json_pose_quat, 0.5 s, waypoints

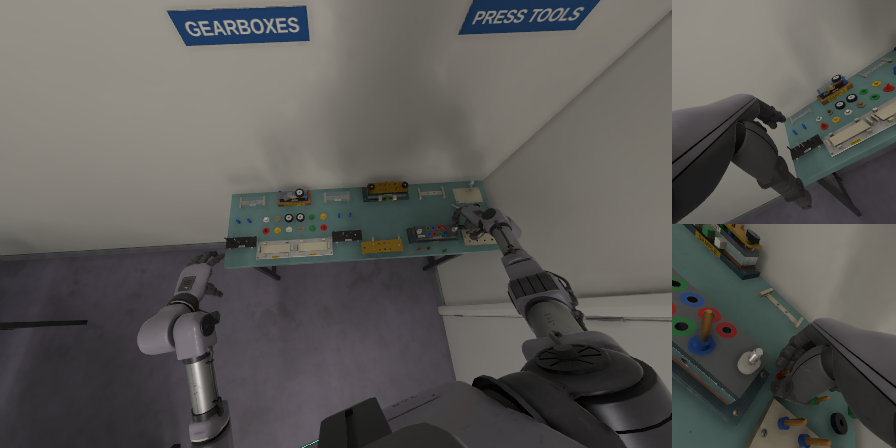R 371 -635 21, 3 0 -100, 99 -12 3, 20, tips 15 30 124, 22 64 125, 5 64 125, -11 40 66, -27 38 59. L 435 276 231, 21 -9 -97, -94 24 -23, 96, tips 15 12 123, 26 -105 124, 5 -106 125, -16 -106 122, -40 -102 103. Base. Camera 212 -19 933, 34 -12 -93, -35 -94 0
{"right": {"position": [0.371, -0.635, 0.021], "rotation": [0.011, 0.747, 0.665, 0.012], "gripper": 0.020, "thumb": [0.015, 0.030, 0.124], "index": [0.022, 0.064, 0.125], "middle": [0.005, 0.064, 0.125], "ring": [-0.011, 0.040, 0.066], "little": [-0.027, 0.038, 0.059]}, "left": {"position": [0.435, 0.276, 0.231], "rotation": [0.056, -0.608, 0.786, -0.100], "gripper": 0.096, "thumb": [0.015, 0.012, 0.123], "index": [0.026, -0.105, 0.124], "middle": [0.005, -0.106, 0.125], "ring": [-0.016, -0.106, 0.122], "little": [-0.040, -0.102, 0.103]}, "base": [0.000, 0.000, 0.000]}

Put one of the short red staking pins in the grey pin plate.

{"right": {"position": [0.371, -0.636, 0.021], "rotation": [0.014, 0.745, 0.666, 0.013], "gripper": 0.004, "thumb": [0.015, 0.038, 0.124], "index": [0.022, 0.055, 0.125], "middle": [0.005, 0.055, 0.125], "ring": [-0.012, 0.041, 0.065], "little": [-0.027, 0.038, 0.058]}, "left": {"position": [0.436, 0.276, 0.231]}}
